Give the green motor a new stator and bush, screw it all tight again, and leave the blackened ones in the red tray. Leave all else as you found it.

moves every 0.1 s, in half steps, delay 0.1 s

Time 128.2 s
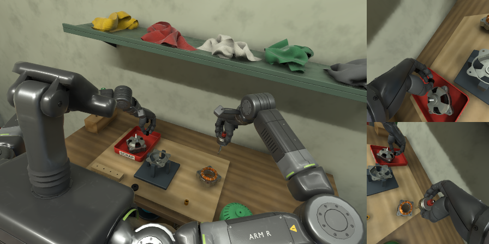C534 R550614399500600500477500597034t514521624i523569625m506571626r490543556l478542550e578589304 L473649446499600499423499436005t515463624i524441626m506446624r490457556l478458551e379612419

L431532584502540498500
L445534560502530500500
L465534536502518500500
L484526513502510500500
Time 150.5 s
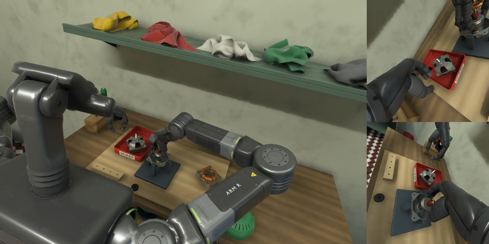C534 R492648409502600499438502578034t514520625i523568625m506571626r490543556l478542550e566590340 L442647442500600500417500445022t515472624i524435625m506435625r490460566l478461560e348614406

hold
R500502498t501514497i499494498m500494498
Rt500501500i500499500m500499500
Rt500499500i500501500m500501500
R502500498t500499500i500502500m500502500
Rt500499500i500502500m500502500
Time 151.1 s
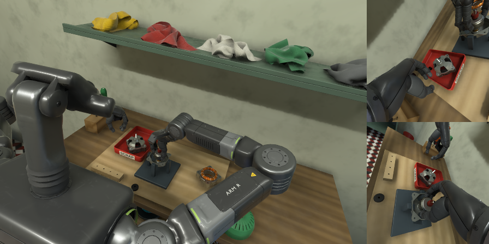C534 R492649409502600499438502578038t514518625i523570625m506572626r490543556l478542550e566591340 L442647442500600500417500445022t515472624i524435625m506435625r490460566l478461560e348614406

Rt500498500i500503500m500503500
Rt500494500i500508501m500507500r500499502l500500502
Rt501493500i500510501m500509500r500498506l500499503
Rt501496500i501508500r500499505l501498506
Rl501499503
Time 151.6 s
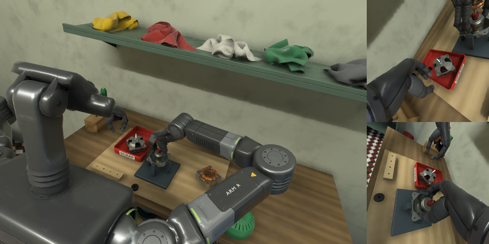C534 R492649409502600499438502578051t514512625i523578626m506579626r490541558l478541552e566591340 L442647442500600500417500445022t515472624i524435625m506435625r490460566l478461560e348614406

Rr500500502l501498503
Rr500500502l501499503
R500488498r500500502
R499466496r500500502
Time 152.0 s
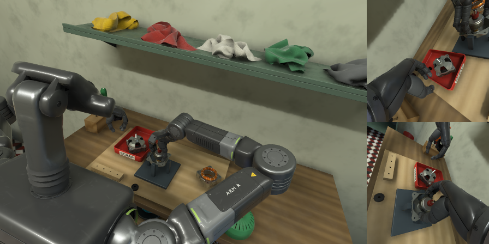C534 R492649409502600499438502578056t515511625i524582625m506582626r490541563l479539558e566591340 L442647442500600500417500445022t515472624i524435625m506435625r490460566l478461560e348614406

R504452497t500495500i500505500m500505500r500500502l500500501
R510456498t500489500i500511500m500511500l500500501
R525472501t500485500i500515500m500515500r500499501
R549488502500502500500t500486500i500514500m500513500r500499501e517500474
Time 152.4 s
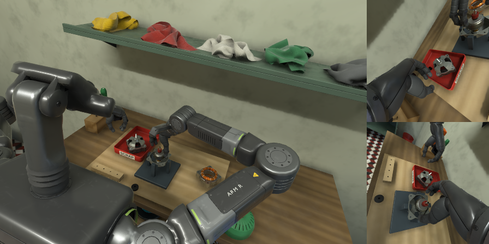C534 R493641409502600499438502578072t515503625i524590626m506591626r490541565l479539559e567588339 L442647442500600500417500445022t515472624i524435625m506435625r490460566l478461560e348614406

R576504501500504500500
R600518498500504502500
R611530491500504502500
R613538483502506500500e534534430
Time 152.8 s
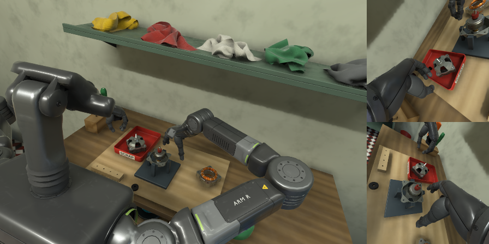C534 R510643409501600499439501580094t515492624i524602626m506601626r490540566l479539559e572591331 L442647442500600500417500445022t515472624i524435625m506435625r490460566l478461560e348614406

R611542475502508500500
R610542471500506500500
R605538472500504500500
R594534479500504500500
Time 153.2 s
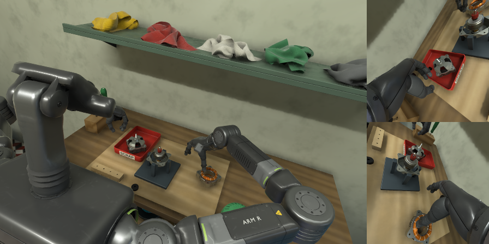C534 R536653404500600500443500582094t515492624i524602626m506601626r490540566l479539559e579601312 L443647442500600500417500445022t515472624i524435625m506435625r490460566l478461560e348614406

R571530485500504500500
R543530491e503506483
R520522496e501500494
R506508499e500502500
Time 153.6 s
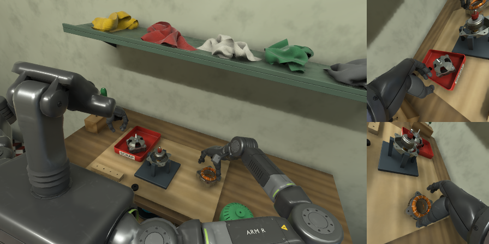C534 R547659402500600500445500583094t515492624i524602626m506601626r490540566l479539559e580604308 L443647442500600500417500445022t515472624i524435625m506435625r490460566l478461560e348613406

R500502498
R498498498
hold
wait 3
R496498499
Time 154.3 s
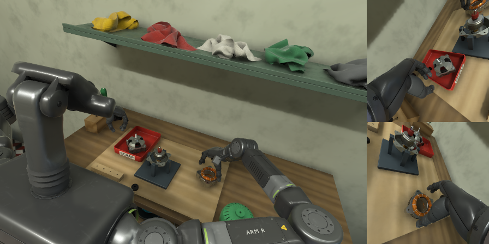C534 R547659402500600500445500583094t515492624i524602626m506601626r490540566l479539559e580604308 L443647442500600500417500445022t515472624i524435625m506435625r490460566l478461560e348614406

hold
hold
hold
R500514498
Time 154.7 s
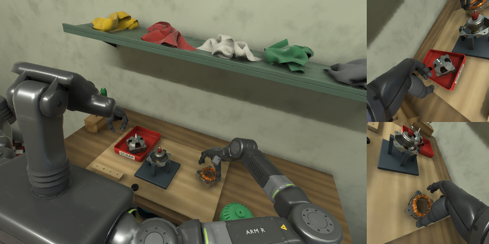C534 R546660402500600500445500583094t515492624i524602626m506601626r490540566l479539559e580604308 L443647442500600500417500445022t515472624i524435625m506435625r490460566l478461560e348614406

R499532496
R497538496
R498532498 L500498498
R500518498
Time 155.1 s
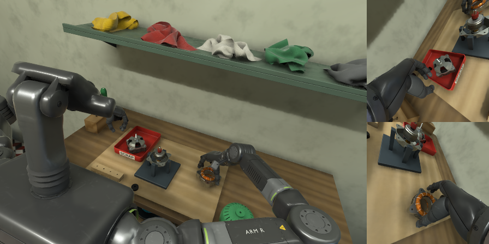C534 R546666401500600500445500583094t515492624i524602626m506601626r490540566l479539559e580606308 L443647442500600500417500445022t515472624i524435625m506435625r490460566l478461560e348614406

R500506498
hold
Rt500503500i500498500m500498499
Rt500508500i500492500m500493500
Rt500512500i500489500m500489500
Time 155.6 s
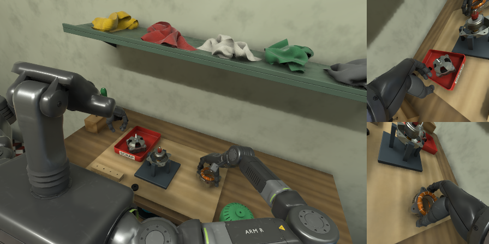C534 R546668401500600500445500583090t515495625i524600626m506599625r490540566l479539559e580607308 L443647442500600500417500445022t515472624i524435625m506435625r490460566l478461560e348614406

Rt500511500i500490500m500489500
Rt500501501i500503500m500501500
Rt500508502i499501501m500499500r500500498l500501499
Rt500518501i499495501m500495500r500500497l501500497
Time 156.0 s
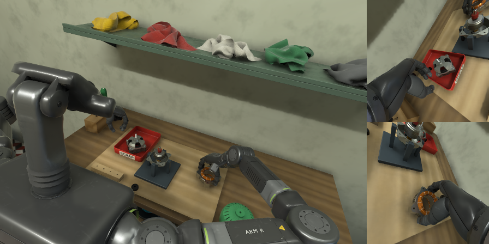C534 R546668401500600500445500583078t515500625i524594626m506593626r490540566l479539559e580607308 L443647442500600500417500445022t515472624i524435625m506435625r490460566l478461560e348614406

Rt500523500i499490501m500491499r500500497l501500497
Rm500491499r500500497l501500497
Rt501521499i499491500m500489499r500500497
Rr500500497l500500498
Rt501520499r500500497l500500498
Rl500501498
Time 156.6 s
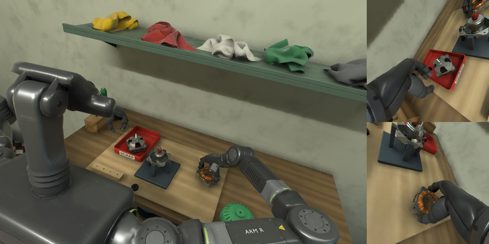C534 R546668401500600500445500583073t515504625i523592626m506592625r490540560l479539554e580607308 L443647442500600500417500445022t515472624i524435625m506435625r490460566l478461560e348614406

Rr500501497l500501498
R498486498500502500500
R498468498
R484450501502508500500r500501499l500501499
R462442504502518500500
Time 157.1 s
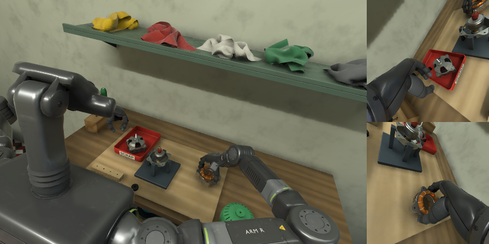C534 R546666401500600500445500584073t516504625i523592626m506592625r490541557l479540552e580606308 L443647442500600500417500445022t515472624i524435625m506435625r490460566l478461560e348614406

R438434505500528500500e495462515
R416426509500538500500r499501499l500501499e489452535
R404420512500548500500e483444548
R402416512500554500500e474436563
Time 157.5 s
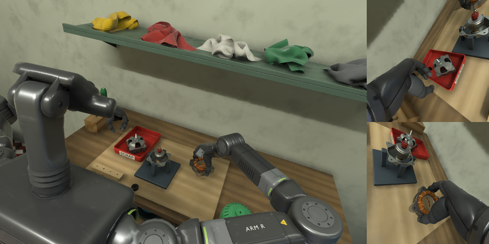C534 R535653403501600500462500592073t516504625i523592626m506592625r490542556l478541551e579599311 L443647441500600500417500445022t515472624i524435625m506435625r490460566l478461560e348614406

R402414512500558502500
R402418512500560502500
R398426513500558502500
R395442514500552500500e415422601
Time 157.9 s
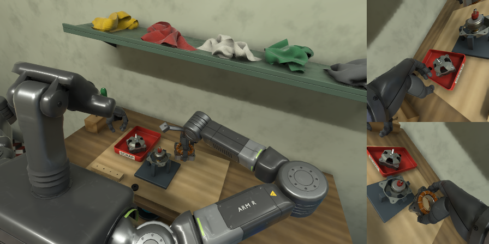C534 R515637406500600500501500600073t516504625i523592626m506592625r490542556l478542550e572585326 L443647442500600500417500445022t515472624i524435625m506435625r490460566l478461560e348614406

R404464512500544500500e414434587
R424482508500534500500
R452504504500522502500
R478526501500512502500
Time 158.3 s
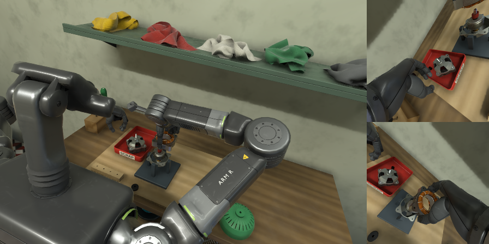C534 R495629408501600500532500595073t516504625i523592626m506592625r490542556l478542550e555572344 L442647442500600500417500445022t515472624i524435625m506435625r490460566l478461560e348614406

R498540498
R502544498
R502532498
R499514496
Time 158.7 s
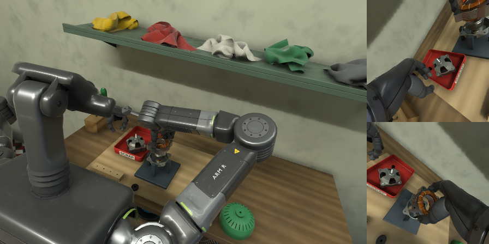C534 R492637409500600500538500593073t516504625i523592626m506592625r490542556l478542550e553575349 L443647442500600500417500445022t515472624i524435625m506435625r490460566l478461560e348614406

hold
hold
hold
hold
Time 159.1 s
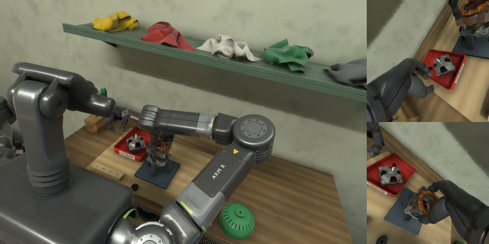C534 R492639409500600500537500593073t516504625i523592626m506592625r490542556l478542550e553576350 L442647442500600500417500445022t515472624i524435625m506435625r490460566l478461560e348614406

hold
R504496497
hold
R504496497
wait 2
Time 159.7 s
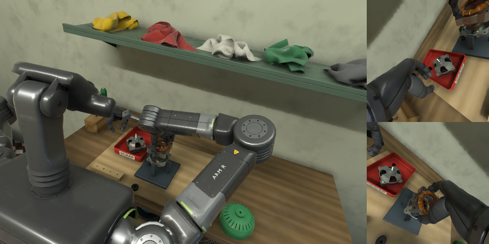C534 R493639409500600500537500593073t516504625i523592626m506592625r490542556l478542550e553576349 L442647442500600500417500445022t515472624i524435625m506435625r490460566l478461560e348614406

hold
R501496496500502498500
R499498496499502496500t499520499r500501500
R499500496499502496500
R499502496
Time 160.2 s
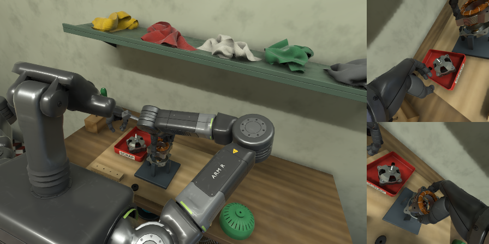C534 R493640409502600499538500592073t515504625i523592626m506592625r490543556l478542550e552576350 L442647442500600500417500445022t515472624i524435625m506435625r490460566l478461560e348614406

R501506496e496500503
R502506498e496500503
R502506498e496500503
R500506498
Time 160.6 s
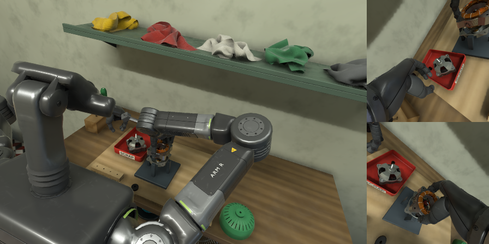C534 R493642408502600499539500592073t514504625i523592626m506592625r490543556l478542550e552576351 L442647442500600500417500445022t515472624i524435625m506435625r490460566l478461560e348614406

R500506498
R502506498t501520500
R502506498
R501506496
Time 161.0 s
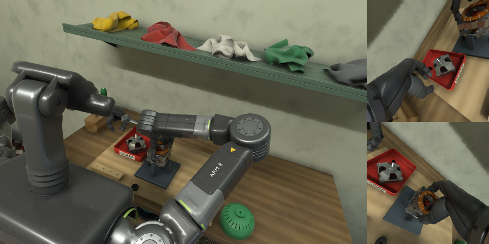C534 R493644409502600499539500592073t515504625i523592626m506592625r490543556l478542550e551577351 L442647442500600500417500445022t515472624i524435625m506435625r490460566l478461560e348613406

R501506496
R502506498
R502506498
R500506498
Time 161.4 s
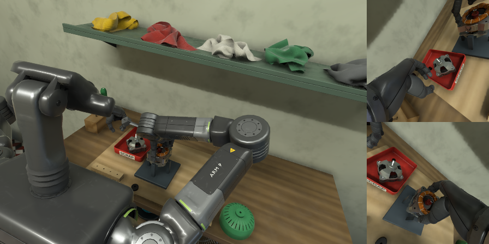C534 R493646408502600499539500592073t515504625i523592626m506592625r490543556l478542550e552578352 L442647442500600500417500445022t515472624i524435625m506435625r490460566l478461560e348613406

R500506498
R502506498t502520500
R501506496
R501506496
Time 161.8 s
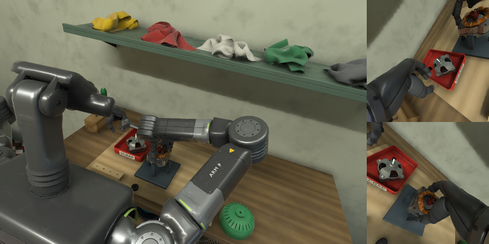C534 R493648409502600499539500592073t515504625i523592626m506592625r490543556l478542550e552579353 L442647442500600500417500445022t515472624i524435625m506435625r490460566l478461560e348613406

hold
R502496498
hold
hold
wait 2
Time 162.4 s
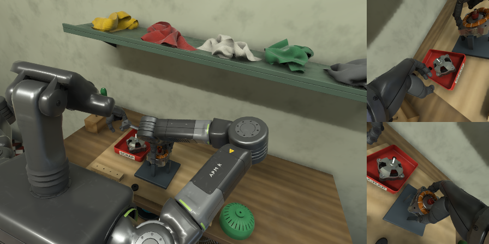C534 R493649408502600499539500592074t516503625i523592626m506592625r490543556l478542550e552580353 L442647442500600500417500445022t515472624i524435625m506435625r490460566l478461560e348613406

hold
Rt500519499
R500498498t500509500i500496500m500495499
Rt500499500i500501500m500501500
hold
Rt500499500i500502500m500502500
Rt500499500i500502500m500502500
Rt500497500i500503500m500503500
Rt500494500i500504500m500505500r500499502l500499501
Ri500504500m500505500r500498506l501498505
Rt500496500m500503500r500499504l500498504
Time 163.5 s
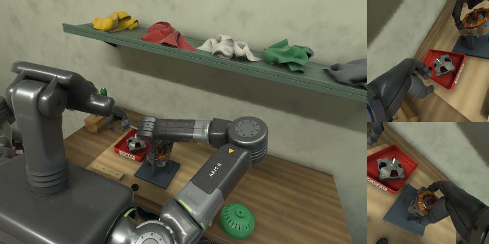C534 R492649409502600499539500592087t515496625i524598626m506598625r490542557l478541551e551580353 L442647442500600500417500445022t515472624i524435625m506435625r490460566l478461560e348613406

Ri500502500l501499506
R502482498r500498504 L485496495
R502458498t500499500i500501500m500501500l501499504 L459498490
R498446498500498500500t500499500l500500502 L427498484
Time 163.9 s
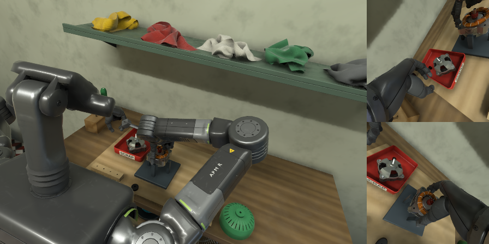C534 R493647409502600499539500592091t515494625i524600626m506600625r490540563l479539558e552580353 L440647441500600500417500445022t515472624i524435625m506435625r490460566l478461560e347613405

R492450502500494500500r500500502l500500501 L404498481
R479466515500486500500 L394496479
R456482534500476500500r500501501 L396496481
R438498556500464500500r500501501e465510538 L411498486
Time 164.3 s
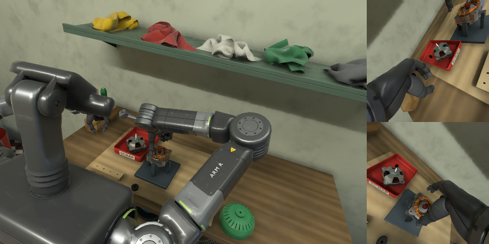C534 R489638411502600499532500595093t515493625i524601626m506601625r490539565l478539559e551576351 L420647438501600500417501445022t515472624i524435625m506435625r490460566l478461560e333612392

R429510574500452502500e460518543 L436498489
R431520582501444504500 L463498491
R437528580503440504500
R442530573503442504500 L500496498
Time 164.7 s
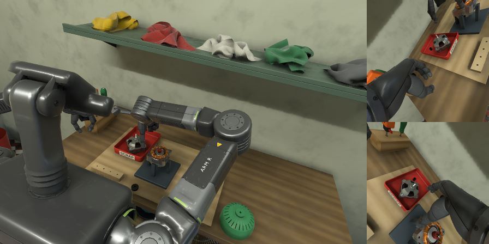C534 R475641426502600499497501600093t515493625i524601626m506601625r490540566l478539559e543580360 L408647436501600500417501445022t515472624i524435625m506435625r490460566l478461560e324610380

R446536566502448502500
R455538548502460502500
R471536526502474502500
R488526511500486502500
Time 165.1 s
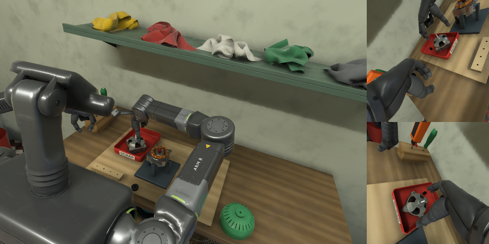C534 R464649439501600500464501593093t515493625i524601626m506601625r490540566l478539559e536591368 L408647436500600500417500445022t515472624i524435625m506435625r490460566l478461560e324610380

R498512502
hold
hold
hold
hold
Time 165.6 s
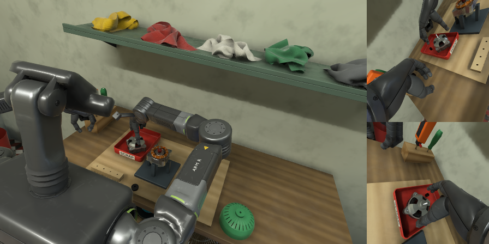C534 R463652440500600500461500592093t515493625i524601626m506601625r490540566l478539559e535594369 L408647436500600500417500445022t515472624i524435625m506435625r490460566l478461560e324610380

hold
L504498497
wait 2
R501500496
R501514496e500502500
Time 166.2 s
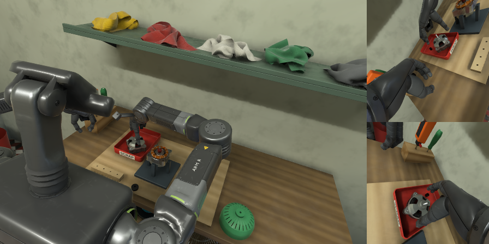C534 R463652440500600500461500592093t515493625i524601626m506601625r490540566l478539559e536594369 L409647436500600500417500445022t515472624i524435625m506435625r490460566l478461560e324610380

R502528498500498500500e498510502
R500534498e497518505
R500534498500498500500e497518505
R502532498
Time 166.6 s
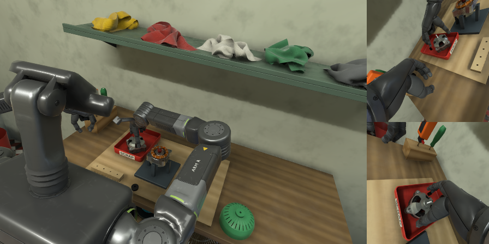C534 R463658440500600500460500592093t515493625i524601626m506601625r490540566l478539559e535596370 L409647436500600500417500445022t515472624i524435625m506435625r490460566l478461560e324610380

R502526498 L501496496
R502514498
hold
R502498498 L502498498
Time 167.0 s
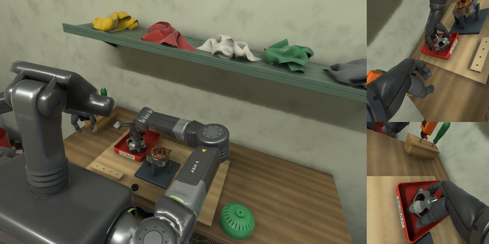C534 R463663440500600500460500591093t515493625i524601626m506601625r490540566l478539559e535599370 L409647436500600500417500445022t515472624i524435625m506435625r490460566l478461560e324610380

Rt500502500i500499500m500498500
Rt500507500i500494500m500492500
Rt500511500i500490500m500488500
Rt499510500i500491500m500489500
Rt499500500i500493500m500501500
Rt500506501i500502500m500498500r500500499
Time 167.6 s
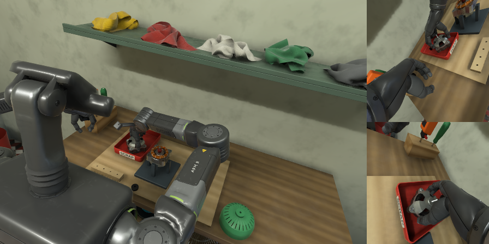C534 R463663440500600500460500591076t515500625i524592626m506592626r490540566l478539559e535599370 L409647436500600500417500445022t515472624i524435625m506435625r490460566l478461560e324610380

Rt500515501i500499501m500494500r500500497l501500497
Rt501522500i499495501m500490499
Rt501519500i499492501m500489499r500500497
Ri499491500m500488499r500500497l501500498
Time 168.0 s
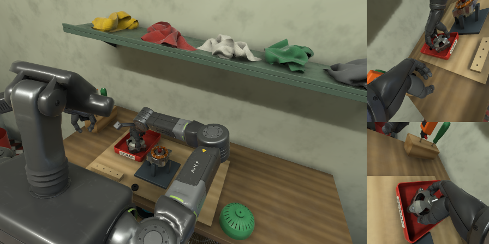C534 R463663440500600500460500592075t515503625i524593626m506593626r490540564l479539557e535599370 L409647436500600500417500445022t515472624i524435625m506435625r490460566l478461560e324610380

Rl501500498
Rr500500497l500500498
Rl500500498
Rr500501497l500500498
R502486498
R502466498t500518500r500501498l500501498
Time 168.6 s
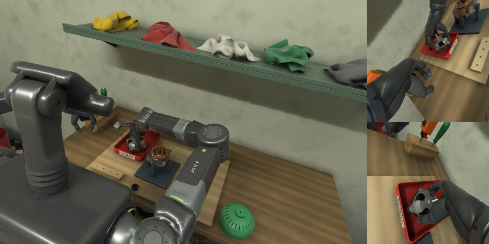C534 R463663440500600500460500592074t516503625i524592626m506593625r490540559l479539553e535599370 L409647436500600500417500445022t515472624i524435625m506435625r490460566l478461560e324610380

R502448498
R499442496
R505442493502496500500r499501499l500501499
R511446485500490500500e514474487
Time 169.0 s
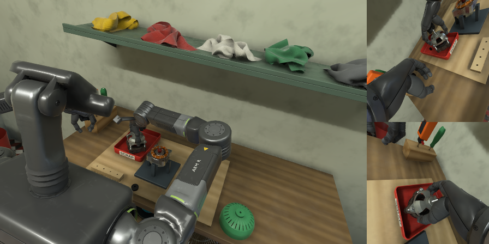C534 R463653440500600500459500591074t516503625i524592626m506593625r490541557l478540552e536594369 L409647436500600500417500445022t515472624i524435625m506435625r490460566l478461560e324610380

R526444470500482500500e534474475
R545436450500470500500r500502499l500501500e557480460
R558432433500458500500e573494448
R564432424500448500500e576502441
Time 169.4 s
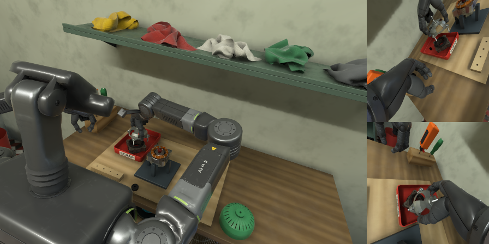C534 R468643434501600500448500586074t516503625i524592626m506593625r490542556l478542551e543590364 L409647436500600500417500445022t515472624i524435625m506435625r490460566l478461560e324610380

R569438420498444500500e571512440
R573446420498444500500e564516442
R572460424498448500500
R564476436500458500500
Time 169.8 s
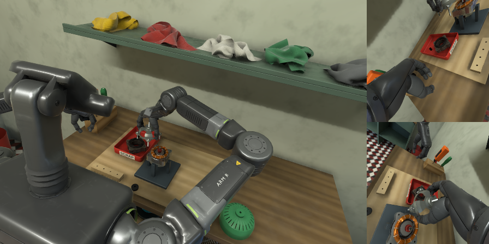C534 R482630418501600501420500560074t516503625i524592626m506592625r490543556l478542551e558592352 L409647436500600500417500445022t515472624i524435625m506435625r490460566l478461560e324610380

R552496455500470500500
R531516473498482500500
R514530487498490498500
R505538495
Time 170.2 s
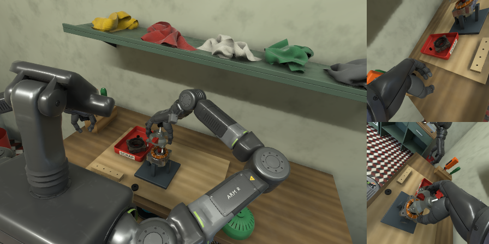C534 R493629409500600501409499540074t516503625i524592626m506592625r490543556l478542551e565597344 L409647436500600500417500445022t515472624i524435625m506435625r490460566l478461560e324610380

R502532498
R502516498
hold
hold
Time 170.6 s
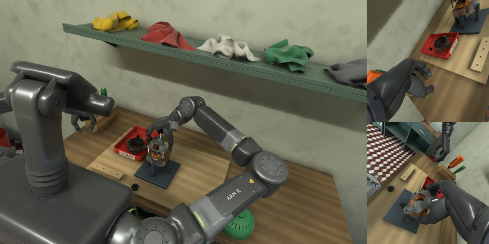C534 R493635408501600501408501539074t516503625i524592626m506592625r490543556l478542551e566600344 L409647436500600500417500445022t515472624i524435625m506435625r490460566l478461560e324610380

hold
R501500496
R501502496e503496495
R501504496
R502504498
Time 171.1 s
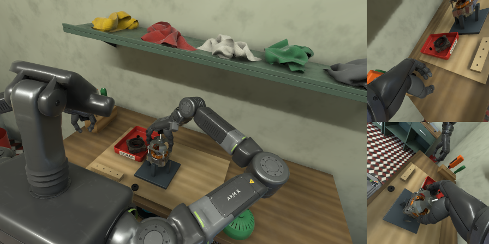C534 R493636408501600501408501539074t516503625i524592626m506592625r490543556l478542551e566600343 L409647436500600500417500445022t515472624i524435625m506435625r490460566l478461560e324610380

hold
hold
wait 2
R500498498
R500500498
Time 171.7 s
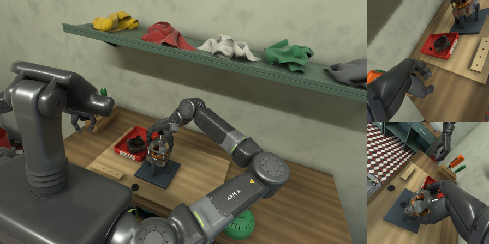C534 R493637408501600501408501539074t516503625i524592626m506592625r490543556l478542551e566600343 L409647436500600500417500445022t515472624i524435625m506435625r490460566l478461560e324610380

hold
R502500498
hold
hold
hold
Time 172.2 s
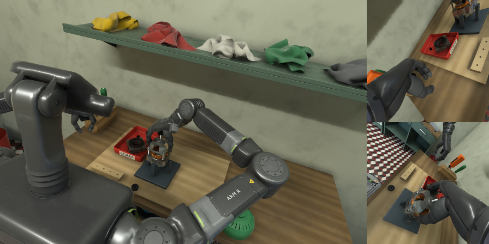C534 R493637408501600501408501539074t516503625i524592626m506592625r490543556l478542551e566600344 L409647436500600500417500445022t515472624i524435625m506435625r490460566l478461560e324610380

hold
R504498497
hold
R501500496
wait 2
